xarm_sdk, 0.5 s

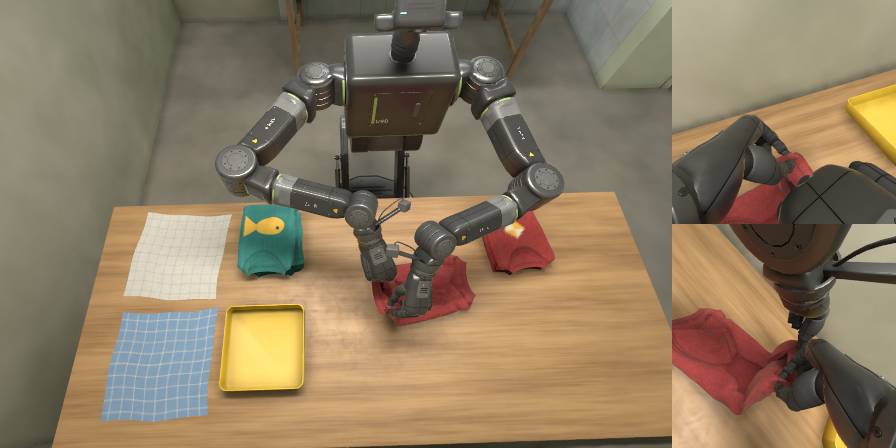R 499 -64 152, -3 6 -100, 94 34 0, 0, tips 15 39 123, 16 57 124, 7 45 62, -10 43 56, -22 42 51. L 594 -49 153, 3 -41 -91, -100 -9 0, 0, tips 16 -38 124, 16 -54 125, 7 -45 63, -10 -43 56, -22 -42 51. Base. Camera 782 -191 1074, -42 1 -91, 3 100 -1
right.set_servo_cartesian([498.9, -64.5, 152.1, -179.8, -3.8, 109.9])
right.set_gripper_position(0)
right.move_thumb(15.4, 39.1, 122.8)
right.move_index(16.1, 56.9, 124.3)
right.move_middle(6.5, 44.9, 62.1)
right.move_ring(-10.0, 42.6, 55.9)
right.move_little(-21.8, 41.6, 50.6)
left.set_servo_cartesian([594.1, -49.0, 152.5, 179.9, -24.0, -85.0])
left.set_gripper_position(0)
left.move_thumb(15.6, -37.6, 124.3)
left.move_index(16.4, -53.7, 125.2)
left.move_middle(6.7, -44.9, 63.0)
left.move_ring(-10.3, -43.2, 56.0)
left.move_little(-22.1, -41.8, 50.7)
base.move(0.0, 0.0, 0.0)

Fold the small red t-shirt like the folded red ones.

right.set_servo_cartesian([478.4, 18.5, 157.6, -179.8, 6.5, 109.8])
right.move_thumb(16.2, 47.3, 119.8)
right.move_index(17.3, 49.5, 121.0)
right.move_middle(6.5, 44.4, 63.0)
right.move_ring(-10.1, 42.9, 55.8)
right.move_little(-21.4, 41.6, 50.6)
left.set_servo_cartesian([576.3, 35.3, 158.2, 180.0, -32.5, -84.8])
left.move_thumb(16.5, -50.5, 120.1)
left.move_index(18.3, -42.0, 121.0)
left.move_middle(6.7, -45.0, 62.9)
left.move_ring(-10.8, -42.7, 55.6)
left.move_little(-21.4, -41.3, 51.2)
